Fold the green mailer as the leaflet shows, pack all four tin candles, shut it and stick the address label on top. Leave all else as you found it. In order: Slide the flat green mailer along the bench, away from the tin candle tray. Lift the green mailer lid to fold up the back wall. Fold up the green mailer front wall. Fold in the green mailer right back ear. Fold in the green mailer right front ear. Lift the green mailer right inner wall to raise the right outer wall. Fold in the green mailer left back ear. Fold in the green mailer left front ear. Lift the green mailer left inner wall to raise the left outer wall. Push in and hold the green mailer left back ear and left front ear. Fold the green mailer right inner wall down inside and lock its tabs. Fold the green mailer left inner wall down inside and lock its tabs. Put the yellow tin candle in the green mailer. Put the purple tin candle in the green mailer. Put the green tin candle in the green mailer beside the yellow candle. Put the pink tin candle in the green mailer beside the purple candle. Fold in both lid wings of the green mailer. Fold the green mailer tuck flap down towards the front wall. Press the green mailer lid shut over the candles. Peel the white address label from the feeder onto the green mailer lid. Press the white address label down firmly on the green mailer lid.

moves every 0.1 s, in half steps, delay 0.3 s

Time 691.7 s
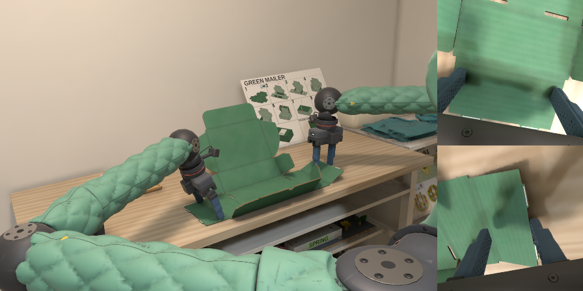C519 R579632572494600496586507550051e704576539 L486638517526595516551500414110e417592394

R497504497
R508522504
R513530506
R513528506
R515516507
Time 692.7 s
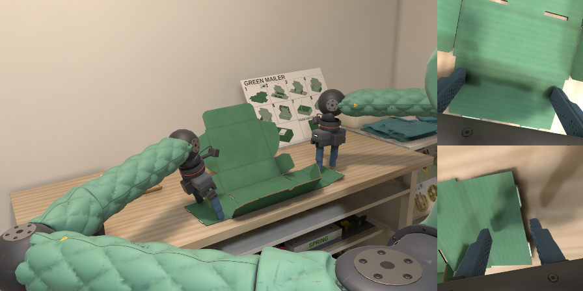C519 R581634573493600496586509551050e706578538 L486638517527595516551500414110e417592394

R515498507507500489462
hold
hold
hold
hold
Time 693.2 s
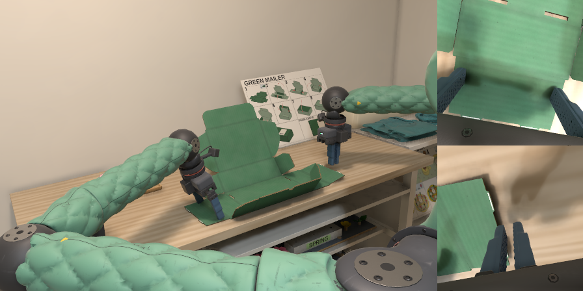C519 R589633578500600500586500551010e709576536 L486638517527595516551500414110e417593394

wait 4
R501498497
hold
hold
R497512499
R497528499
R497528499
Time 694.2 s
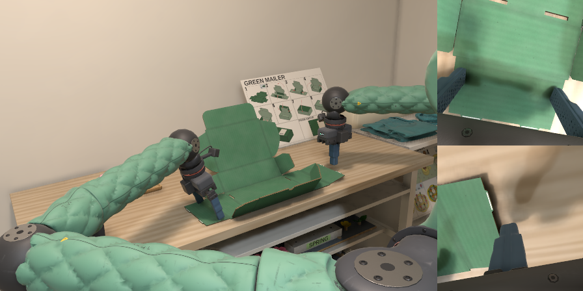C519 R589633578500600500586500551000e709576536 L486638517527595516551500414110e418593394

R497518497
R491508493
R486500490501498502500
R488488491499500504500
R491478493499500509500
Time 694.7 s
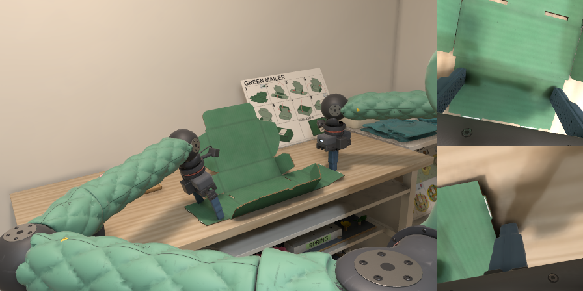C519 R589639578500600500586500551000e708578537 L486638517527595516551500414110e417593394

R488464489498500513500
R480452486495500517500
R464440477493500522500e500494500
R451434468493500528500e496494501
R435434459493500530500e489492504
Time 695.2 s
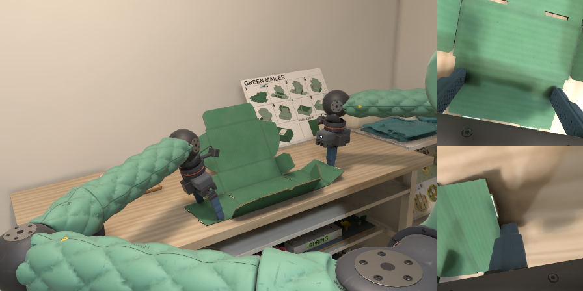C519 R586634576493600499586507551000e709578536 L486638517526595516550500414110e418593394

R424440452493500528500
R419446450495498521500
R421456451496498514500
R416474449498500507500
R416494447e424486526
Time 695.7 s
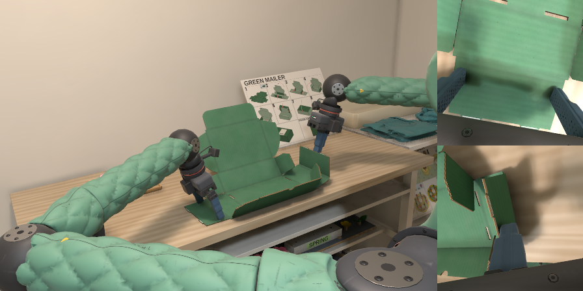C519 R572619568471596493582528550000e709576536 L486638517527595516550500414110e417593394

R418510448
R432516456
R480506484
R528486513
R552474528
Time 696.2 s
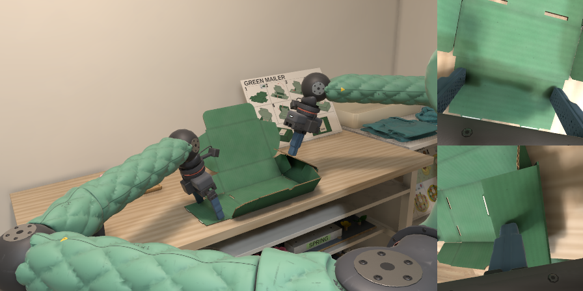C519 R548615554466594492580534550000e694573542 L486638517527595516550500414110e418593394

R556476531e534498488
R553488530
R553498530
R553506530
R549502530499504498500
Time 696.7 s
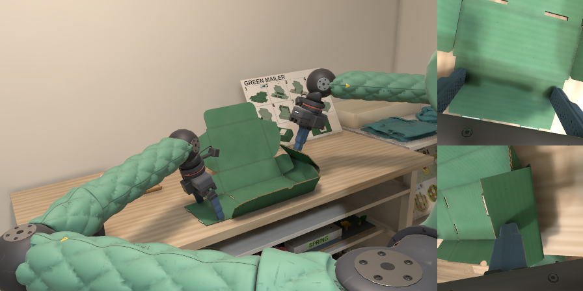C519 R556611558465593492580534550000e697573541 L486638517527595516550500414110e418593394

R534482520494520496500
R515460507489540493540e497480499
R502452499483560489540e480464503
R493458492480572484540e468462507
R482472485478578485540e463472511
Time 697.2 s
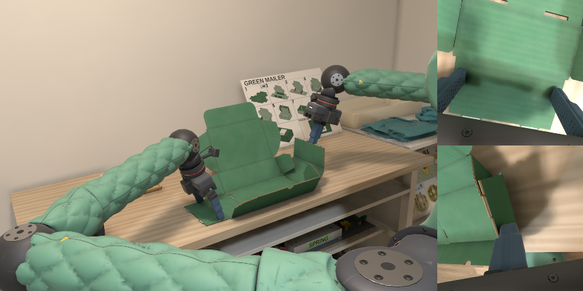C519 R568610565466594492585534540000e707575537 L486638517527595516550500414110e417593394

R473486478478580485540e456474513
R465498472478582485500e448472514
R456504466478582485500e442476516
R442518457478580485500e428478519
R432534452480572486500e416482521
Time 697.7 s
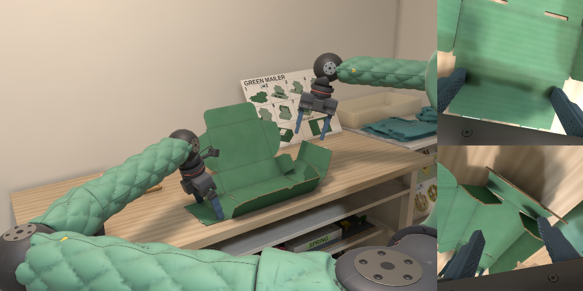C519 R564602562474596494592522469070e701565538 L486638517527595516550500414110e417593394

R430562452483558489500e419500522
R439586460489540493500e431520522
R462600475494520496500e452536519
R479602488e467544516
R492588496e479540512
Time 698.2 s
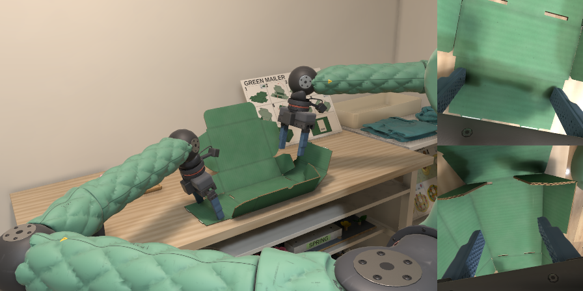C519 R547613551482598490556502417070e685560542 L486638517527595516550500414110e418593394

R497560497501500502500
R499536498
R501518497
R502510499
R500510500
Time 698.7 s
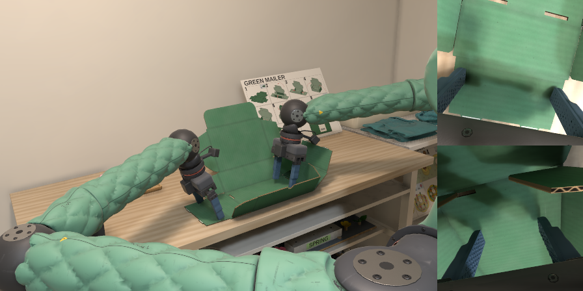C519 R543636549482598489551500414070e678568545 L486638517527595516550500414110e417592394

R500510500
R500514500
R500516500
hold
hold
